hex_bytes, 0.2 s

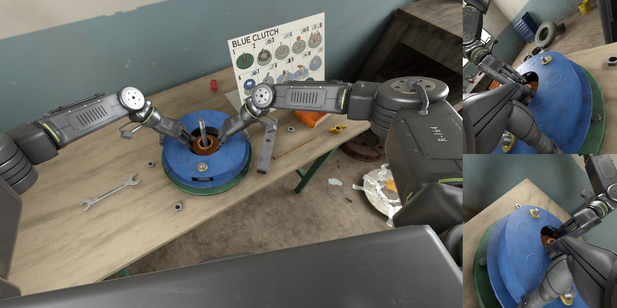R 7 558 388, 0 100 0, -98 0 -22, 77, tips 13 -11 103, 17 90 104, 3 67 105, -11 68 103, -23 76 91. L -183 558 377, 0 100 0, -99 0 12, 77, tips 13 13 102, 17 -89 104, 3 -65 105, -10 -68 102, -23 -73 91. Base. Camera 1454, 0 85 52, 100 0 0

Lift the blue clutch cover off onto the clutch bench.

8028038048008008003118058A181D8027CD8047FD82A8047FE8847FC7FE80A7F480080080080080080058A8076EE82D7FA8C78237FF7BF7FD7FF7BE8007F77F9806800800800
